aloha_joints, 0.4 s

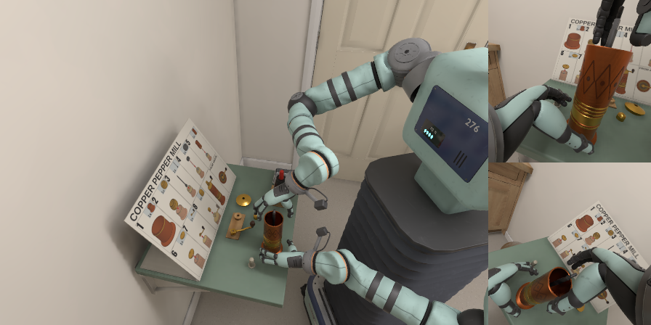R joints 55 28 -63 108 68 -123 130, 445 -44 1024, -1 1 -100, 98 -19 -1, 70, tips 12 -2 104, 20 81 105, 6 81 105. L joints 19 22 -50 89 6 -29 107, 442 -19 895, 14 -80 -58, -99 -17 0, 76, tips 12 5 104, 20 -83 105, 5 -84 105. Torso joints 389. Base. Camera 595 397 1686, -12 -70 -70, -98 20 -3
[0.324, 0.376, -0.873, 1.561, 0.096, -0.505, 1.871, 0.95, 0.012, 0.005, 0.104, 0.020, -0.083, 0.105, 0.005, -0.084, 0.105, 0.964, 0.493, -1.093, 1.891, 1.180, -2.151, 2.275, 0.87, 0.012, -0.002, 0.104, 0.020, 0.081, 0.105, 0.006, 0.081, 0.105, 0.389, 0.000, 0.000, 0.000]

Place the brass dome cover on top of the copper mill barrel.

[0.175, 0.539, -0.813, 1.887, 0.126, -0.666, 1.942, 0.95, 0.013, 0.006, 0.104, 0.020, -0.083, 0.105, 0.005, -0.084, 0.105, 0.964, 0.603, -1.028, 1.987, 1.227, -2.120, 2.247, 0.88, 0.013, -0.002, 0.104, 0.020, 0.081, 0.105, 0.006, 0.082, 0.105, 0.389, 0.000, 0.000, 0.000]
